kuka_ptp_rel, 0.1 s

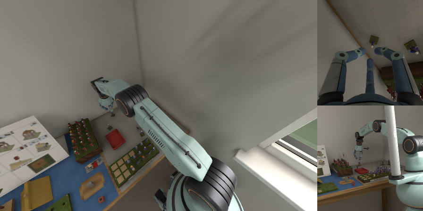R joints -7 56 46 -2 58 -113, 709 81 87, 20 1 -98, -50 86 -9, 26, tips 0 -21 147, 18 10 147, -18 10 146. Torso joints 268. Base. Head -41 46. Camera 34 157 698, 53 -46 -72, -65 -76 0

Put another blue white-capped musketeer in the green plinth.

GRIP(25.4)
